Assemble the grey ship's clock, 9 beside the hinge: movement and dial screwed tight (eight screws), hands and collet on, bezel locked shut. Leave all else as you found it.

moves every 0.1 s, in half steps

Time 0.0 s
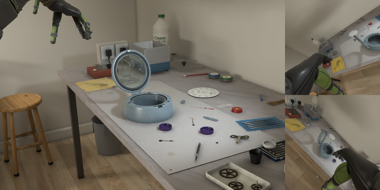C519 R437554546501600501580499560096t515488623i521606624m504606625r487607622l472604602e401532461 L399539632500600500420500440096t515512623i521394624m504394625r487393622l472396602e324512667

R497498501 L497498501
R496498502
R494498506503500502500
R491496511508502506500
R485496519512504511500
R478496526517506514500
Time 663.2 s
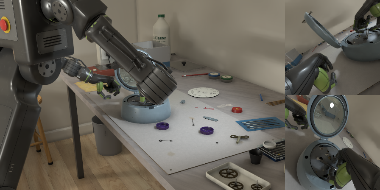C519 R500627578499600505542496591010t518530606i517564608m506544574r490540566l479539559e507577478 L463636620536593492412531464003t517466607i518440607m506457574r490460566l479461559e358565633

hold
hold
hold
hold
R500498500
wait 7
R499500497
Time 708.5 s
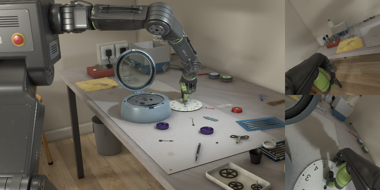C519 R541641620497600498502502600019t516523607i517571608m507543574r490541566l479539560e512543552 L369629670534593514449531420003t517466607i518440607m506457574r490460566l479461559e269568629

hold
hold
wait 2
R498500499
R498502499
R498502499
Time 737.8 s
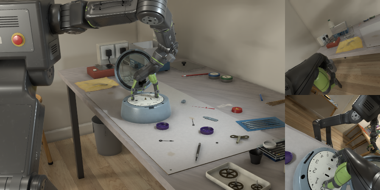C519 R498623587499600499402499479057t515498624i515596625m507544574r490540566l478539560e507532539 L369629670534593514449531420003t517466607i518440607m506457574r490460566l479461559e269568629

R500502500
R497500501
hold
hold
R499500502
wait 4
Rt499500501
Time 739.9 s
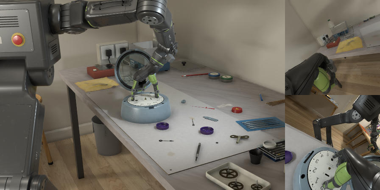C519 R498624587500600500402500479058t514497624i515596626m507544574r490540566l478539560e506532539 L369629670534593514449531420003t517466607i518440607m506457574r490460566l479461559e269568629

hold
hold
hold
Ri501499499
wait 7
Ri499500501
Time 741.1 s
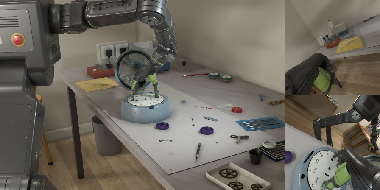C519 R498624587500600500402500479057t515497624i515596625m507544574r490540566l478539560e507532539 L369629670534593514449531420003t517466607i518440607m506457574r490460566l479461559e269568629

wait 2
R496500502
Ri500501500
hold
R499500502
hold
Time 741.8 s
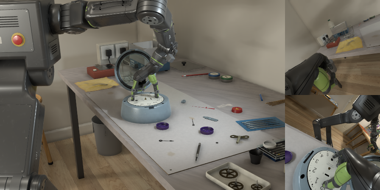C519 R498624587500600500402500479058t515498624i515596626m507544574r490540566l478539560e507532539 L369629670534593514449531420003t517466607i518440607m506457574r490460566l479461559e269568629

Ri500500499
hold
hold
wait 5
Ri500499501
hold
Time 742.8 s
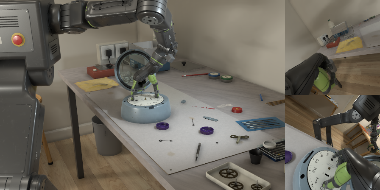C519 R498624587500600500402500479058t515497624i515596625m507544574r490540566l478539560e507532539 L369629670534593514449531420003t517466607i518440607m506457574r490460566l479461559e269568629

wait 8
Ri500499499
hold
R499500502
hold
R499500502
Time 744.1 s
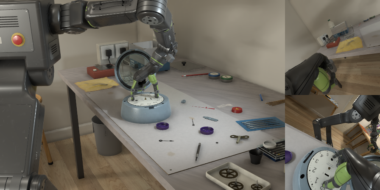C519 R498624587500600500402500479057t515497624i515596625m507544574r490540566l478539560e507532539 L369629670534593514449531420003t517466607i518440607m506457574r490460566l479461559e269568629

Ri500500501
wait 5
R497500501500500500500
Ri500501500
hold
hold
Rt499501500
R499500502
Ri500500499
hold
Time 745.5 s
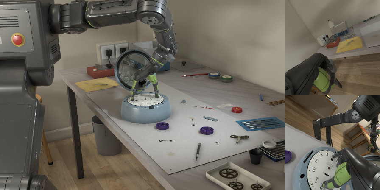C519 R498624588500600500402500479057t515498624i515596625m507544574r490540566l478539560e507532539 L369629670534593514449531420003t517466607i518440607m506457574r490460566l479461559e269568629

hold
hold
R497500501499500502500i500500501
Rt498501501
hold
R499500502
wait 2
R499504502
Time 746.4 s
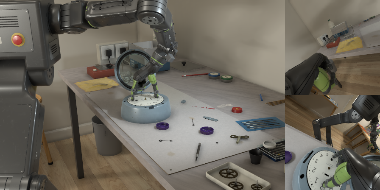C519 R498624588500600499402500479057t515498625i515596626m507544574r490540566l478539560e507532539 L369629670534593514449531420003t517466607i518440607m506457574r490460566l479461559e269568629

Rt498501499
hold
R499504502
hold
Ri500499499
hold
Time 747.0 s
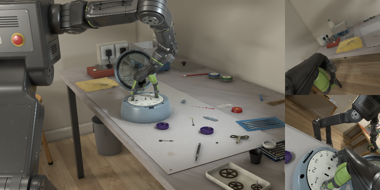C519 R498624588500600499402500480058t515497624i515596625m507544574r490540566l478539560e507532540 L369629670534593514449531420003t517466607i518440607m506457574r490460566l479461559e269568629

hold
hold
Rt498503501
Rt497503501
Ri499499501
Rt497503500i500500501
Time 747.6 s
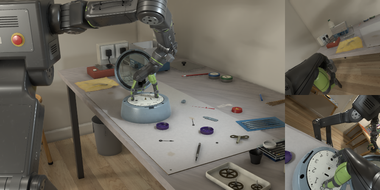C519 R497624588500600499402500480058t515497625i515596625m507544574r490540566l478539560e507532539 L369629670534593514449531420003t517466607i518440607m506457574r490460566l479461559e269568629

hold
R498504503
hold
R498504503
hold
hold
hold
hold
hold
R498504503
Ri499500500
hold
R498504503
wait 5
R498504503
Rt499503500i500499499
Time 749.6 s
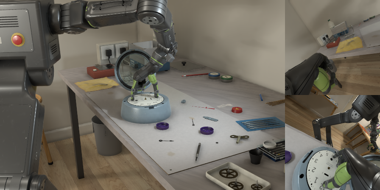C519 R497624588500600499402500479057t515498624i515596626m507544574r490540566l478539560e507532540 L369629670534593514449531420003t517466607i518440607m506457574r490460566l479461559e269568629

hold
R498504503t499503501
hold
Rt498503501
Ri500500501
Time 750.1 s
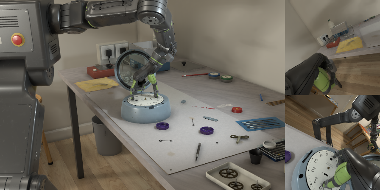C519 R497624588501600499402500480057t515498625i515595625m507544574r490540566l478539560e507532540 L369629670534593514449531420003t517466607i518440607m506457574r490460566l479461559e269568629

hold
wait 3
R499502502i500501500
R498500503t497502500
R498498503
R498496503
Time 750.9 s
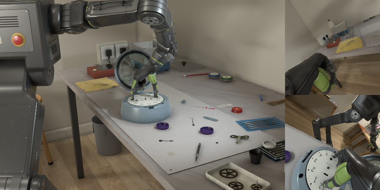C519 R497623588500600499402500479056t513499625i515596625m507544574r490540566l478539560e507532540 L369629670534593514449531420003t517466607i518440607m506457574r490460566l479461559e269568629

R499488502t499501499
R498478499t501499500
R498470499t502498500
R497470501
R497480501
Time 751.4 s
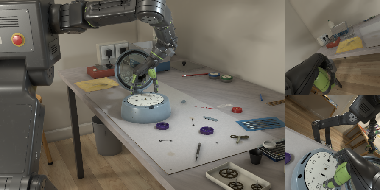C519 R497618589499600499402499479057t515498625i515596625m507544574r490540566l478539560e506531538 L369629670534593514449531420003t517466607i518440607m506457574r490460566l479461559e269568629

hold
hold
hold
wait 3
R497494501 L497494501
R497482501e499484497 L497482501e500484500
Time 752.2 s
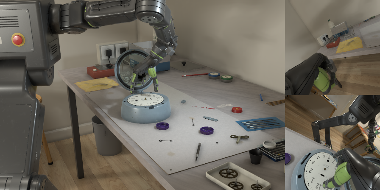C519 R497617589499600499402499479057t515498625i515596625m507544574r490540566l478539560e506531537 L369629670534593514449531420003t517466607i518440607m506457574r490460566l479461559e269568629

R498464499e499468497 L497466501e500468500
R500450500e498458496 L499452502e500456500
R499448502e498456496 L500450500e499454502
R497454501e498458499 L500454500e499456502
R497460501e500462500 L498462499e500462500
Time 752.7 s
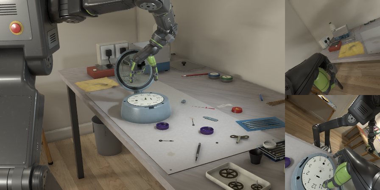C519 R497604588499600499402499479057t515498625i515596625m507544574r490540566l478539560e505521536 L369616670534593514449531420003t517466607i518440607m506457574r490460566l479461559e268557629

R497462501e500462500 L497464501e500464500
R498466499e502464501 L497468501e500466500
R498478499e504470505 L497480501e503474499
hold
hold
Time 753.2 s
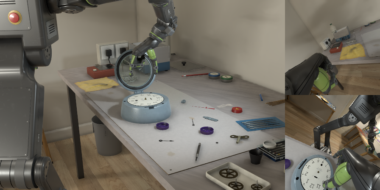C519 R497599589499600499402499479057t515498625i515596625m507544574r490540566l478539560e506512537 L369611670534593514449531420003t517466607i518440607m506457574r490460566l479461559e269549629

hold
R498496499
hold
L498498499 B499499497
B495495488
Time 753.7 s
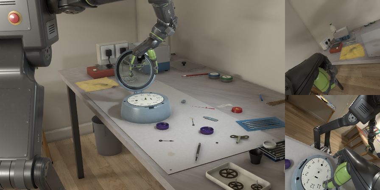C519 R498599588499600499402499480057t515498625i515596625m507544574r490540566l478539560e506513537 L370611670534593514448531420003t517466607i518440607m506457574r490460566l479461559e269549629

B490489474
B484483460
B479479449
B476476440
B473473433
